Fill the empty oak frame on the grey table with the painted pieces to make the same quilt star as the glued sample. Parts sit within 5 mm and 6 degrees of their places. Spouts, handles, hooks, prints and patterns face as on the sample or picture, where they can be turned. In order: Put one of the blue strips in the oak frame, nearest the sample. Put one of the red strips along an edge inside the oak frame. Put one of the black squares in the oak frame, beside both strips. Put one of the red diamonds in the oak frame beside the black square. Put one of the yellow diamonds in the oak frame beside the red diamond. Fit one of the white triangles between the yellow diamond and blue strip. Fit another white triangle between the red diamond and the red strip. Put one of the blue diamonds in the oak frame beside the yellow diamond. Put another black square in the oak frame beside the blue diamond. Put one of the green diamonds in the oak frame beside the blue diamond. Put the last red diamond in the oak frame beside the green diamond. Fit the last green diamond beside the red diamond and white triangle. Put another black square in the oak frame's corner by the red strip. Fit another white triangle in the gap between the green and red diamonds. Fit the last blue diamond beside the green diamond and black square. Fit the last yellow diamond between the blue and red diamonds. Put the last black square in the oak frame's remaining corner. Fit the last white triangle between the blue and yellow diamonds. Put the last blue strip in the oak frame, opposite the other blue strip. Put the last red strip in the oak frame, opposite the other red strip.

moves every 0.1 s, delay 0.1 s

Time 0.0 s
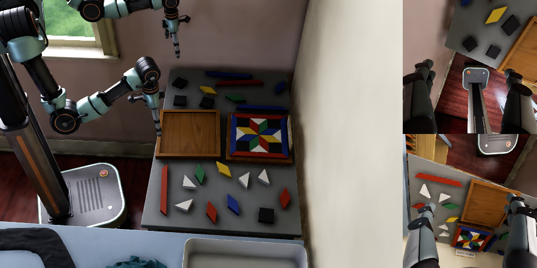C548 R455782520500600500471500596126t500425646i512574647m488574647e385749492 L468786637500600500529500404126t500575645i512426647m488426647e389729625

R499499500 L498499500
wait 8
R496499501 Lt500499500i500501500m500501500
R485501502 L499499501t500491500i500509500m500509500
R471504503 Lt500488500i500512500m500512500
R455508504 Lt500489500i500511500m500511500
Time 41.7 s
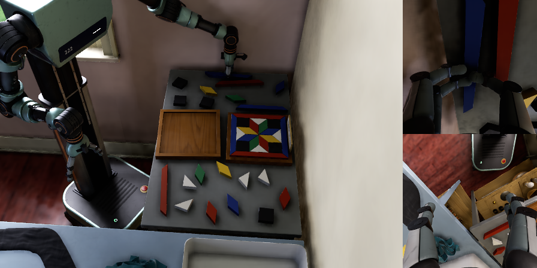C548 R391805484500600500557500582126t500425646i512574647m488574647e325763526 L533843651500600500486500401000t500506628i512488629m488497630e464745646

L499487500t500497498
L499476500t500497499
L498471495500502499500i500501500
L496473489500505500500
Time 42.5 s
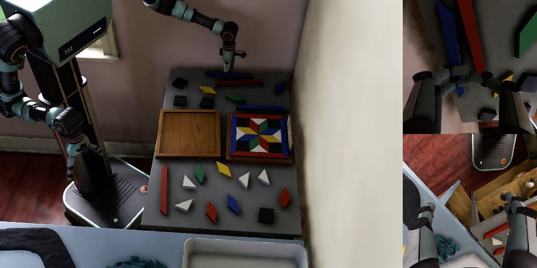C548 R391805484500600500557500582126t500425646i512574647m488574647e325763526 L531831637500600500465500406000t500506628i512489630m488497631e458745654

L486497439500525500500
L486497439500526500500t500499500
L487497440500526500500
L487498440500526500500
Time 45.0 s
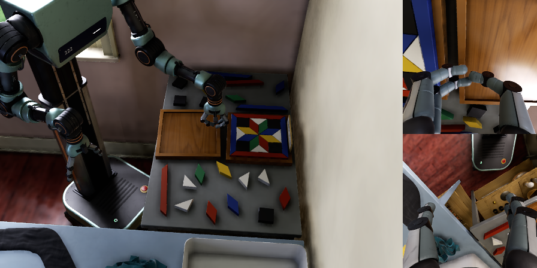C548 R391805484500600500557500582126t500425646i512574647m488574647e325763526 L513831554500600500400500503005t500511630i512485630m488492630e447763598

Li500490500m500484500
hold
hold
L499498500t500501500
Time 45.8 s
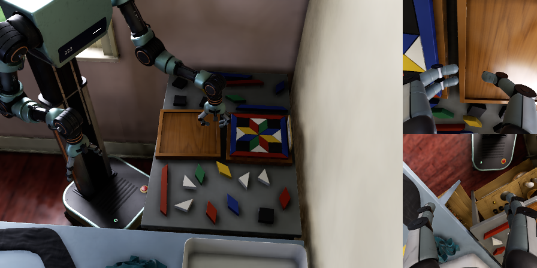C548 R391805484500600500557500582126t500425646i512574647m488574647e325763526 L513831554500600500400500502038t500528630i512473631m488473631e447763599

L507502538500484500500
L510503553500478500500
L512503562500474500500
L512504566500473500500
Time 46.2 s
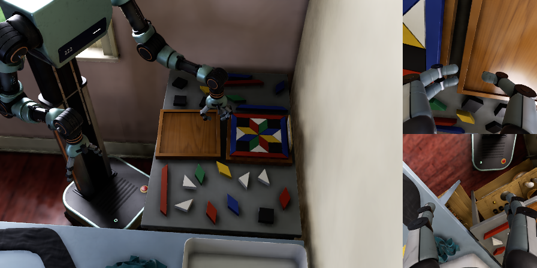C548 R391805484500600500557500582126t500425646i512574647m488574647e325763526 L516832571500600500403500478038t500528630i512473631m488473631e449764614

L512503564500473500500
L511502562500473500500
L512500562500473499500
L512500563500473500500
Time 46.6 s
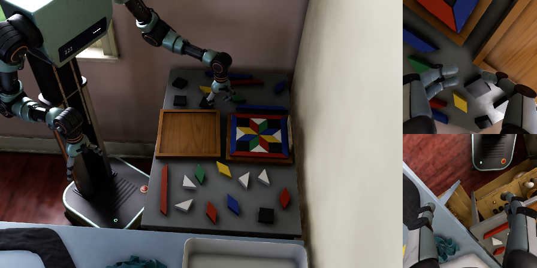C548 R391805484500600500557500582126t500425646i512574647m488574647e325763526 L522833597500600500418500442038t500528630i512473631m488473631e452759634

L512500564500473500500
L511500562500473500500
L512500563500472500500
L512501564500472500500
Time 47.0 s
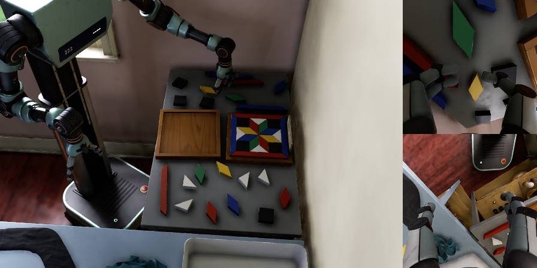C548 R391805484500600500557500582126t500425646i512574647m488574647e325763526 L527834623500600500446500416038t500528630i512473631m488473631e456750649

L511501560500475499500
L509502551501478499500
L506503540501483500500
L504507526500489500500
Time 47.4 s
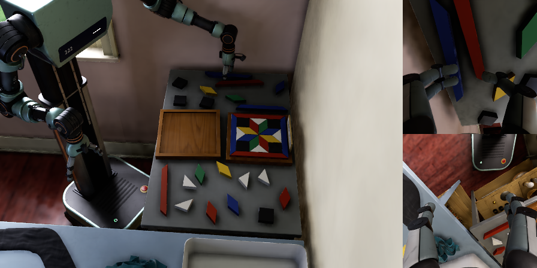C548 R391805484500600500557500582126t500425646i512574647m488574647e325763526 L532835646500600500478500402038t500528630i512473631m488473631e460744653

L502507514500494500500
L500504505501497499500
hold
hold
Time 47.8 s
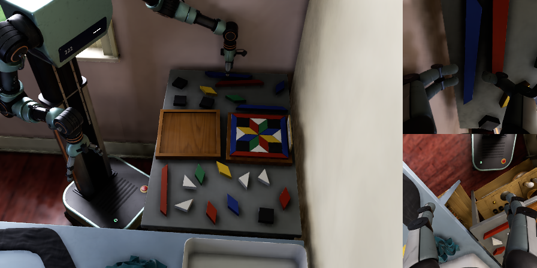C548 R391805484500600500557500582126t500425646i512574647m488574647e325763526 L533838651500600500486500401038t500528630i512473631m488473631e461744652

hold
hold
L500503500t500496500i500503500m500503500
L501507500500501500500t500497499i500502500m500502500
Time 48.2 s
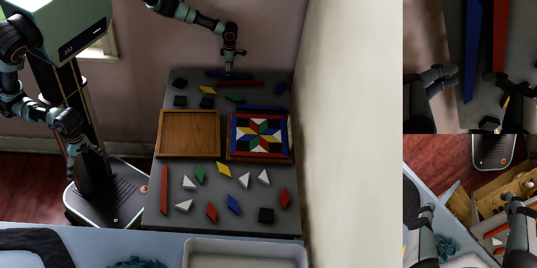C548 R391805484500600500557500582126t500425646i512574647m488574647e325763526 L533838652500600500486500401038t500528630i512473631m488473631e461744652

L501505499t500497500i500503500m500503500
L500502499t500499499
L499504500t500499500
L498508500t500500499i500501499m500501499
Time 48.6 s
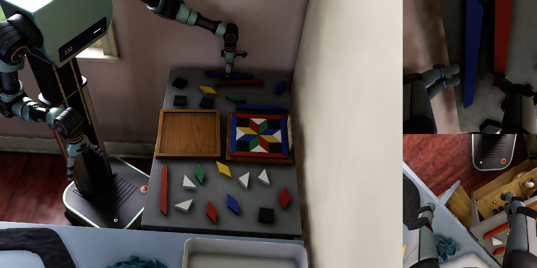C548 R391805484500600500557500582126t500425646i512574647m488574647e325763526 L534840651500600500485500401032t500525629i512476631m488476630e463745649

L498507500t500501500i500501500m500500501
L499504499t500500501i500500501m500500501
Lt500500501i500500501m500500501
hold
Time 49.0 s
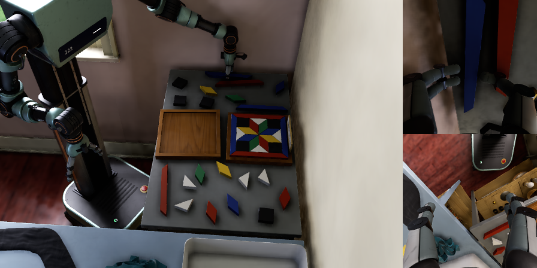C548 R391805484500600500557500582126t500425646i512574647m488574647e325763526 L533843651500600500485500401032t500525629i512476631m488476631e464746646

hold
Lt500496500i500505500m500505500
Lt500495500
Lt500495500i500506500m500506500
Li500506500m500506500
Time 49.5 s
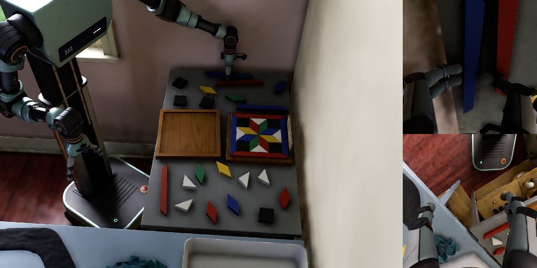C548 R391805484500600500557500582126t500425646i512574647m488574647e325763526 L533843651500600500485500401023t500521630i512481631m488481631e464746646

Lt500498500i500506500m500506500
Lt500497500i500506500m500506500
Lt500497500i500506500m500506500
Lt500500499i500502499m500502499
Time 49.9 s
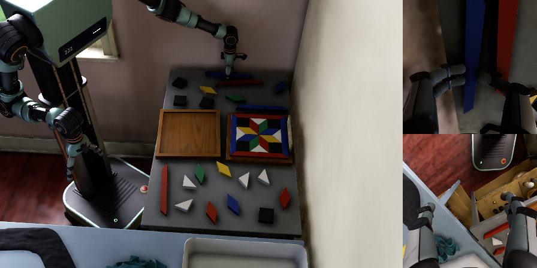C548 R391805484500600500557500582126t500425646i512574647m488574647e325763526 L534843652500600500485500401017t500520631i512486632m488486632e464745647

Lt500497497i500503497m500503497
Lt500495496i500504496m500504496
L499497500
L499487500t500494498i500505498m500505498
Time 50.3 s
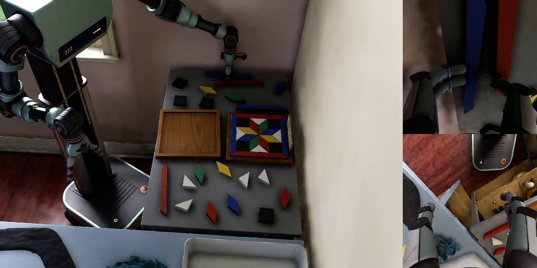C548 R391805484500600500557500582126t500425646i512574647m488574647e325763526 L533843651500600500485500401011t500517628i512488629m488488629e464746647

L499476500i500503499m500503499
L497471496500503500500t500499502i500501502m500501502
L496480496t500497502i500503502m500503502
Lt500496502
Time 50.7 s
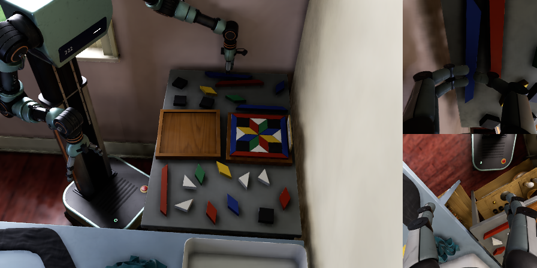C548 R391805484500600500557500582126t500425646i512574647m488574647e325763526 L533834651500600501483501402006t500514629i512491630m488491630e461743654

Lt500495501i500504501m500504501
Lt500495500i500504500m500504500
L499500499t500495500
L498503499t500500499i500501500m500501500
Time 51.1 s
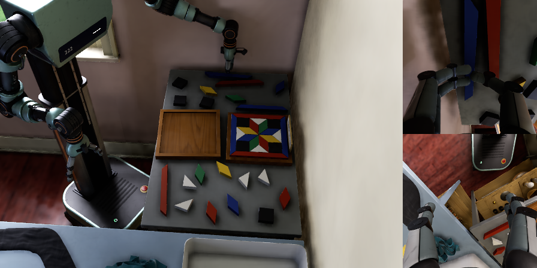C548 R391805484500600500557500582126t500425646i512574647m488574647e325763526 L533834650500600500483500401000t500508629i512495631m488495631e461743654

L498504499t500499499i500502499m500502499
L498505499t500497498i500504498m500504498
L499505499t500495497i500505497m500505497
L499505499t500496498i500504498m500504498
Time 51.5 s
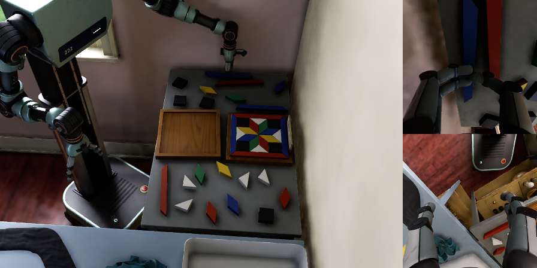C548 R391805484500600500557500582126t500425646i512574647m488574647e325763526 L533837650500600500483500401000t500506628i512497630m488497630e461744652

L499504499t500499500i500501500m500501500
L499504498i500500501m500500501
L498505498m500499500
L498505499m500500499
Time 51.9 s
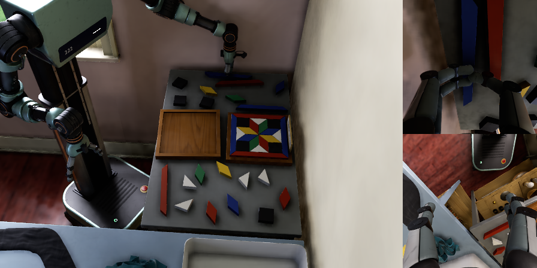C548 R391805484500600500557500582126t500425646i512574647m488574647e325763526 L533839650500600500483500401000t500506629i512497631m488497631e462745650

L498505499i500500499
L499504499
L499504498
L499504499
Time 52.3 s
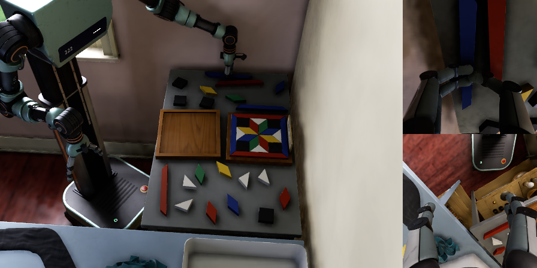C548 R391805484500600500557500582126t500425646i512574647m488574647e325763526 L533841649500600500483500401000t500506629i512497630m488497630e462746648

L498505499
L499504500
L499504500
L499498500t500498499i500502500m500502500
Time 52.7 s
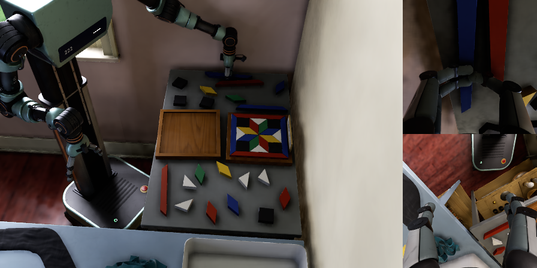C548 R391805484500600500557500582126t500425646i512574647m488574647e325763526 L533843649500600500483500401000t500506628i512497629m488497629e463746646

Lt500496498i500503499m500503499
hold
hold
hold
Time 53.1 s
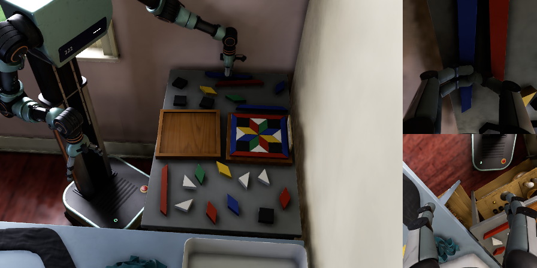C548 R391805484500600500557500582126t500425646i512574647m488574647e325763526 L533843649500600500483500401000t500505628i512497630m488497630e463746647

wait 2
Lt500499500i500501500m500501500
Lt500501500i500500501m500500501
Li500501500m500501500
Li500500499m500500499
Li500500499m500500499
Lt500499500
Lt500499500
L499496500t500503501i500496501m500496501
L499492500t500512502i500486502m500486502
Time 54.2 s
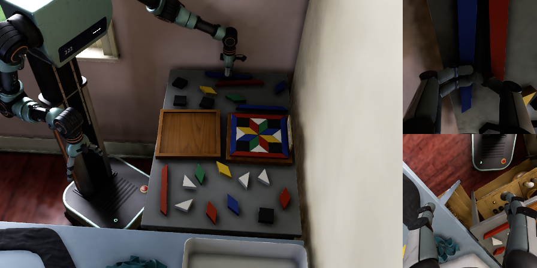C548 R391805484500600500557500582126t500425646i512574647m488574647e325763526 L533843649500600500483500401000t500506629i512497630m488497630e463746647

L499489503t500520502i500482500m500482500
L499490506499500500500t500519500i500481500m500481500
L498493505i500486499m500486499
L499496503i500492500m500492500
